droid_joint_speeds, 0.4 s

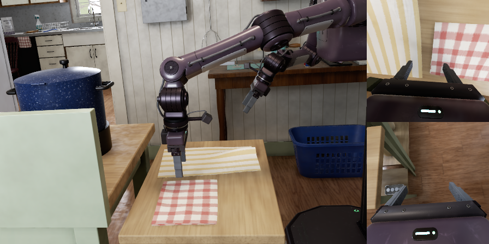R joints 0 44 -44 131 -7 -77 66, 404 -122 794, 56 0 -83, 0 -100 0, 110. L joints 84 29 -122 27 -66 34 96, 613 416 769, 0 -12 -99, -1 99 -12, 80. Torso joints 673. Camera 449 1464 1224, 13 -95 -29, -99 -11 -8

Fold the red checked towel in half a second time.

[-0.01, -0.01, 0.01, 0.00, 0.00, 0.00, -0.01, 0.00, -0.11, -0.19, -0.21, -0.29, 0.09, 0.27, 0.06, 0.27, -0.001]
